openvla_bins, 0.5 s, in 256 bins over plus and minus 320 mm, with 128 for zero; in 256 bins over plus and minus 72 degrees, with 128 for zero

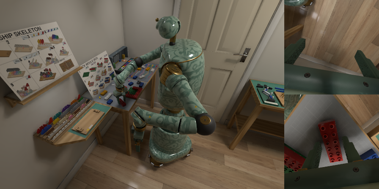R -174 57 1186, 0 79 61, -79 37 -49, 46. L -11 269 813, 0 79 61, -18 60 -78, 110. Base. Camera 792, 0 -79 -61

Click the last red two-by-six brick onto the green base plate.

128 129 129 128 128 128 14 128 128 128 128 128 128 255 128 128 128
